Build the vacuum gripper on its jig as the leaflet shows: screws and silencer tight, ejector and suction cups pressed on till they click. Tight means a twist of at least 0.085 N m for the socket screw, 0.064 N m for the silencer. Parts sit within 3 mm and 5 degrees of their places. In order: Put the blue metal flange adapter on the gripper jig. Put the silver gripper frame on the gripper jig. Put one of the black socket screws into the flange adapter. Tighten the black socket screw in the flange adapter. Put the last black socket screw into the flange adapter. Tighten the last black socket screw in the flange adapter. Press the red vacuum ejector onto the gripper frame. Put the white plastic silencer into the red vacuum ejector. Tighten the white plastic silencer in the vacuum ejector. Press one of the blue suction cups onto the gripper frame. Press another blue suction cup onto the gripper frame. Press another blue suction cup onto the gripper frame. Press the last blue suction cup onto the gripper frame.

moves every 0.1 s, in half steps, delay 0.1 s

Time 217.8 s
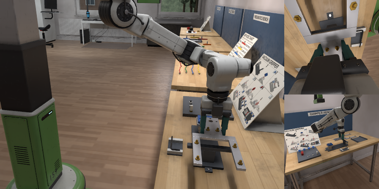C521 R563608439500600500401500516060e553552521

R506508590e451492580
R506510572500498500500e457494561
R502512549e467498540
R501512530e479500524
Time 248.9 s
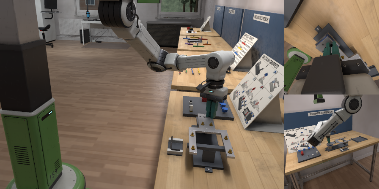C521 R573611481500600499577500436008e522566545

R500500500500618500500
R501500498500618500500
R501500498501618498500e528444517
R501500498501618498500
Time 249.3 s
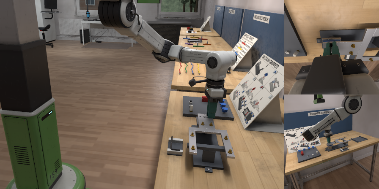C521 R573611481500600499488499401008e528555550

R501500498501618498500
R501500498500618500500
R501500498500618500500e523452507
R501500498500618500500
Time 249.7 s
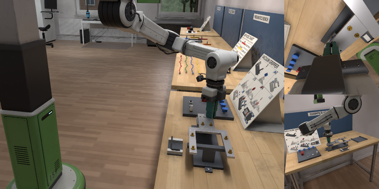C521 R573612481500600500416500446008e533544552

R501500498498618499500
R501500498498618499500
R501500498500618497500e520456499
R501500498501618498500
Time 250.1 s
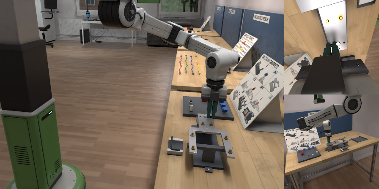C521 R573612481499600500405500530008e537535553

R501500498500616500500
R501500498500616500500
R501500498498618499500
R501500498498618499500e514464496
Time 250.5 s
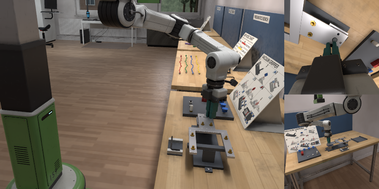C521 R573612481500600500461499592008e541527552

R500500500500616500500e511480494
R500500500500608500514
R500500500500570500508
R500500500500528500500
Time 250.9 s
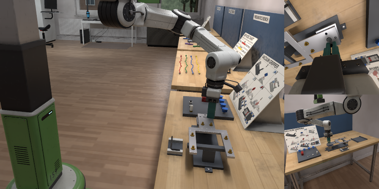C521 R573612481500600500544500590008e543522551

hold
hold
hold
R500500500500494500500
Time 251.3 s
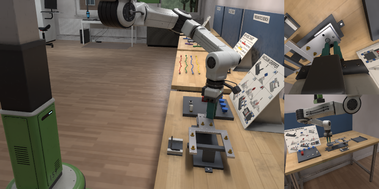C521 R573612481500600500555500584016e544521551

R498498499500456500500
R498498499500410500500
R500500500500388500500
R502500501500382500500e486526507
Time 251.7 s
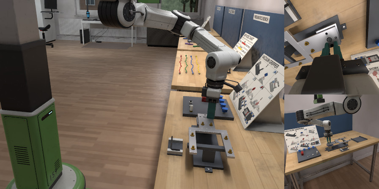C521 R573612481500600500524500597016e542524551

R500500500500382500500
R498498499501382498500
R500500500501382498500
R500500500500382500500
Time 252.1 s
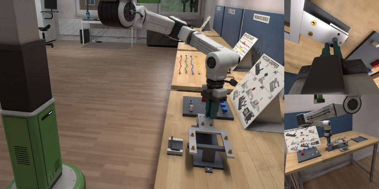C521 R573612481500600500441500581016e539531553

R500500500500382500500
R500500500500382500500e483538498
R498500499500384500500
R500500500500384500500
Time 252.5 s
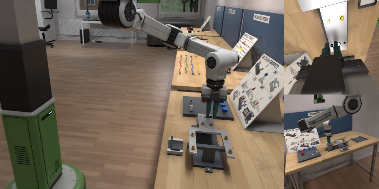C521 R573612481500600500400500506016e535540553

R500500500500382500500
R500498500500382500500e479544490
R500498500500382500500
R500500500500382500500
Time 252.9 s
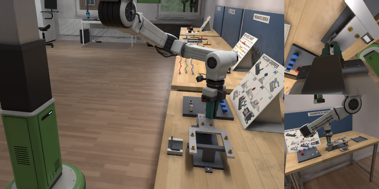C521 R573612481500600500431500427016e530550551

R498500499500382500500e477550480
R498500499500384500500
R500500500500384500500
R500500500500382500500e477552472
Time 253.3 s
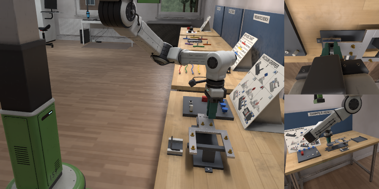C521 R573612481500600500512500401016e525561548

R500500500500382500500
R500500500500382500500
R500500500500382500500e475550459
R500500500500382500500
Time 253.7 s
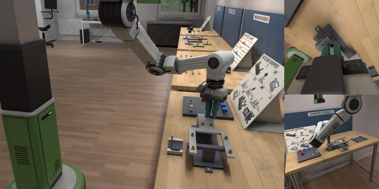C521 R573612481500600500584500446016e519573540

R500500500500384500500e477544453
R498500499500388500484e487528470
R500498500500426500500
hold
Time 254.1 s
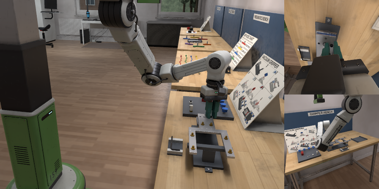C521 R573612481500600499596500529016e514581532

R500500500500496500500
hold
hold
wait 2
R500500500501548498500e514474526
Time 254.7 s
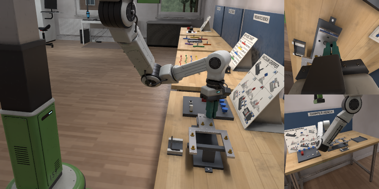C521 R573612481500600499592500540009e514582531

R501500498501598498500
R500500500500618500500e529446549
R500500500500618500500
R500500500501618498500e530442542
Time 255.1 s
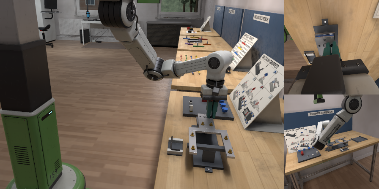C521 R573612481500600500599500485009e518575539

R500500500501620498500
R500500500500620500500
R500500500500618500500e530442526
R501500498501618498500
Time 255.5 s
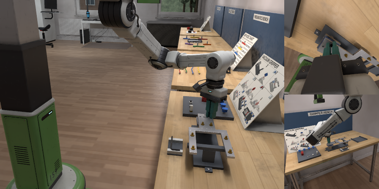C521 R573612481500600499552499414009e523563546

R501500498501620498500
R500500500501620498500
R500500500500618500500e528444514
R500500500500618500500
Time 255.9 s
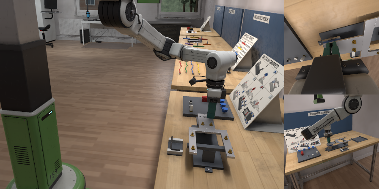C521 R573612481500600500467500406009e529552551

R500500500501618498500
R500500500501620498500
R500500500501620498500
R500500500500618500500e523454501
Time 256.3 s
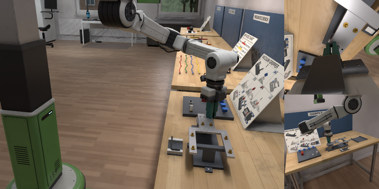C521 R573612481500600500411500455009e534541553

R500500500500618500500
R500500500500618500500
R500498500498618499500
R502498501498618499500e517460496
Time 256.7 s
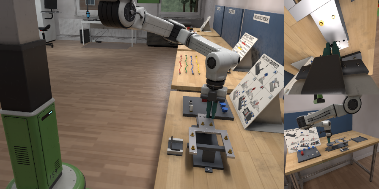C521 R573612481499600500413500550009e538533553

R501498498501618498500
R500498500501618498500
R500498500500618500500
R500498500499616502500
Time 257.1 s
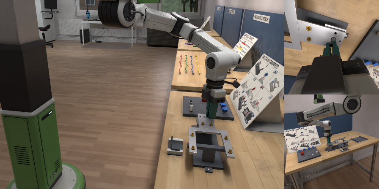C521 R573612481500600500482500598009e542525552

R500498500500610500514
R500498500500572500507
R498498499500528500500
R500498500
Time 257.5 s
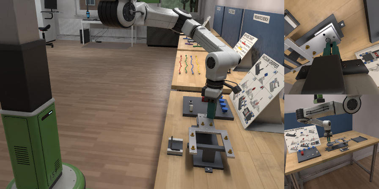C521 R573612481500600500553500585009e544521551

hold
hold
hold
hold
R498492499e493510505
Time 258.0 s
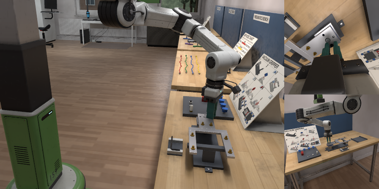C521 R573612481500600500554500584016e544520551

R498486499500492500484e489518506
R499490502500456500500e488520508
R500496500500416500500e488522508
R500500500500396500500
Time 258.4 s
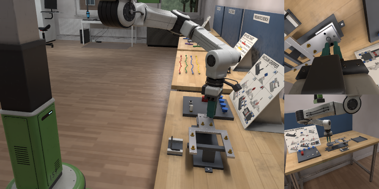C521 R573610480500600500549500587016e542523552

R500500500500392500500
R500500500500392500500
R500498500500400500500
R498500499500438500500e494514500
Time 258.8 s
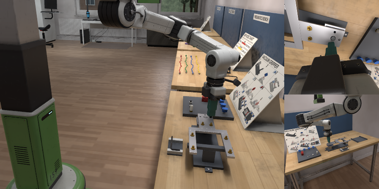C521 R573610481500600500466500594000e539530553

R500500500500478500500
hold
hold
R500504500
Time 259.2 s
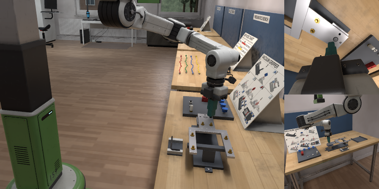C521 R573610481500600500441500581000e538532553

R500508500
R500510500
R500512500
R500516500
R500520500
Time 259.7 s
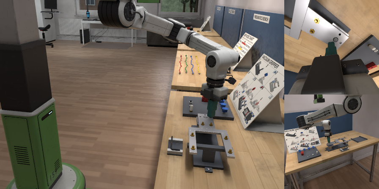C521 R573611481500600500441501581000e538533553

R499524502
R499528502500504500500
R499530502502522501500
R500530500502542501500
R500530500500552500500
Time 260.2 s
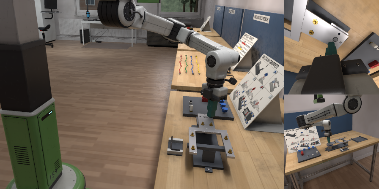C521 R573611481500600500450500587000e538532553

R500530500500556500500
R500530500500556500500
R500530500500556500500
R500530500500556500500
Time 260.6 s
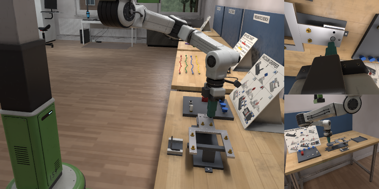C521 R573611481500600500487500599000e540529552

R500530500500556500500e509496492
R500530500500556500500e509496492
R500530500500556500500e508498494
R500530500500556500500e507498495
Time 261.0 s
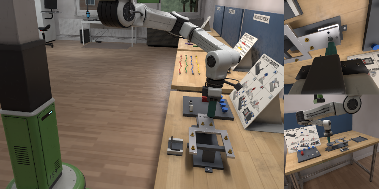C521 R573611481500600500527500596000e542525552

R500528500500552500500
R502524501500534500500
R502518501
R502512501
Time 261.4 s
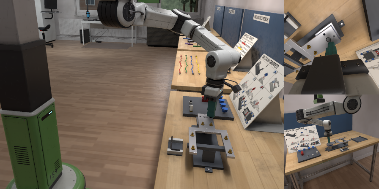C521 R573611480500600500554500584000e543522551

R502506501
R502500501e496508502
R502494501e493508505
R500494500e495508503
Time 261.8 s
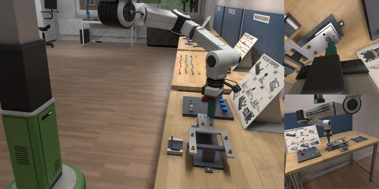C521 R573610481500600500554500584000e543522551

hold
hold
hold
R499490507
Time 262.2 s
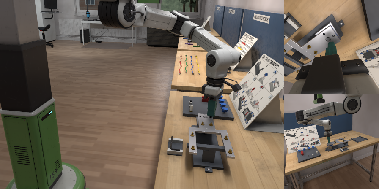C521 R573610481500600500554500584000e542523552

R497482519500496500530
R495482539500472500500e464506529
R495488554500444500500
R492492573500416500500e429524547
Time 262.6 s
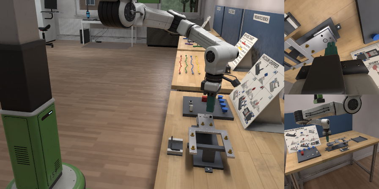C521 R573607487500600500542500591005e538523555

R492494586500398500500e417528549
R488500599500390500500e410520549
R489502607500388500500e406516543
R488504611500388500500e407516536
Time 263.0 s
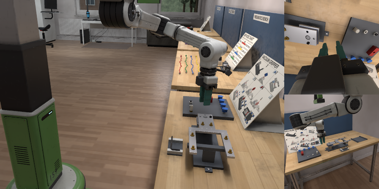C521 R571606506500600500468500595030e521527566

R489508613502388501500e414516528
R488510611502388501500e422518519
R489512610500390500500e427520513
R490516603500390500500e434522509
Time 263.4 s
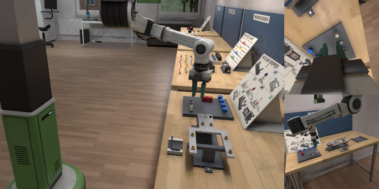C521 R569607530500600500408500539030e502531573

R490518590500388500500e449526501
R492518573502388501500e460528497
R494520559502392501500e473530495
R497520540501410498500e483528493
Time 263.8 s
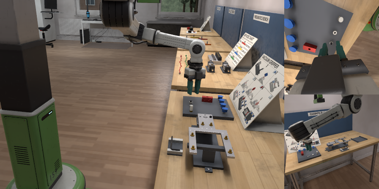C521 R567611548500600499409500458030e491537573

R497516521501432498500
R499508507500462500500
R500504503
R500500500502498501500
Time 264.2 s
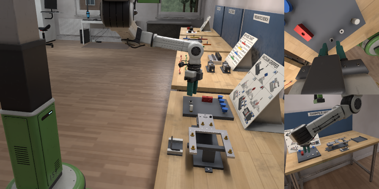C521 R567614553500600500434500425030e487542572

hold
hold
R498518499
R498536499
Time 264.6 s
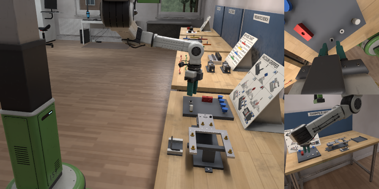C521 R567614553500600500435500424030e488542572

R498542499
R500536500
R500526500
R499516502500500500470
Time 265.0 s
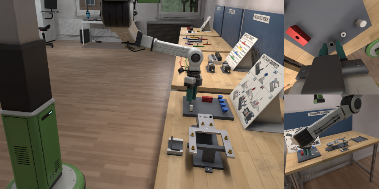C521 R567623552500600500435500424030e488546570

hold
hold
hold
hold
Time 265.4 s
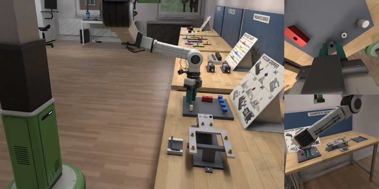C521 R567624553500600500435500424029e488547570

R501500498
hold
hold
hold
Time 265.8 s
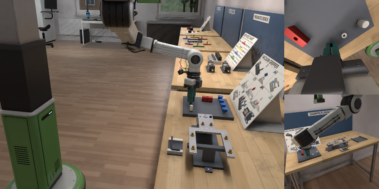C521 R567624552500600500435500424009e488547570

hold
R500486500
R498470499
R498452496
R499444486500496500500e499470513
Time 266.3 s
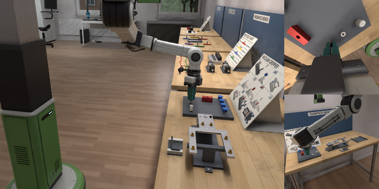C521 R567620552500600500435500424009e488546570

R498450453498472499500
R496460422499444502500
R496470404499422502500e517544480
R496472401500410500500
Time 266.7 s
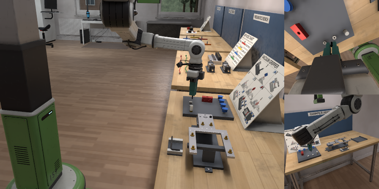C521 R566610540500600500458500409009e489543571

R495476400500406500500
R495478400499404502500
R495482400499402502500
R495482397500402500500
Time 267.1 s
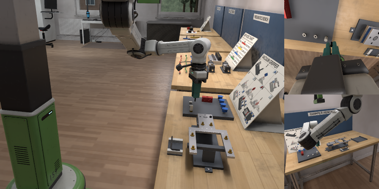C521 R565605519500600500527500404009e495555565

R496484395500402500500
R496488404500402500500e547560435
R497492415499404502500e543548439
R496494425500404500500e541528456
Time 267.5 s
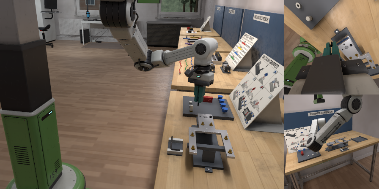C521 R564602500500600500579500439009e504569552

R497500434500400500500e539510470
R496504444500402500500e534500482
R497510460498416499500e525490495
R499510477498438499500e516484506
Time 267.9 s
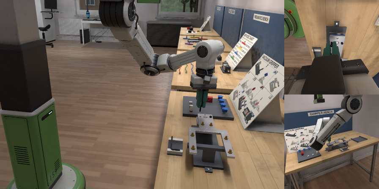C521 R563602485500600500600500506009e513573544

R499506492499466502500e508488507
R500502497
hold
hold
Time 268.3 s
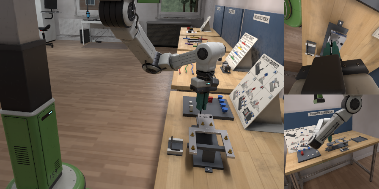C521 R563604482499600500594501535009e515570545

R500508500e500496506
R500516500e499490510
R500514500e501488511
R500510500e504488511
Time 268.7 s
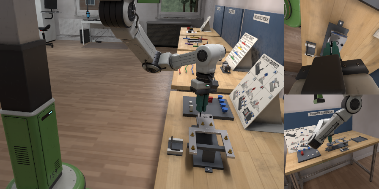C521 R563605482499600500594501535009e515569546

R500508500e502492507
R500506500
R500504500
hold
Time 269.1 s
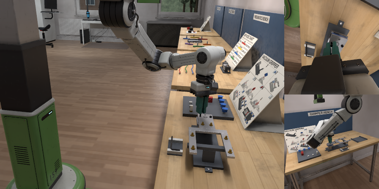C521 R563607482500600500594501535009e515568547

hold
hold
R500504500
R500510500
R500514500
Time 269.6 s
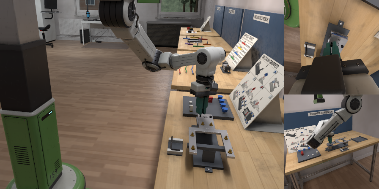C521 R563608482499600500594501535009e515568547

R500512500501500498500
R500510500
R498506499500508500500
R500502500500548500500
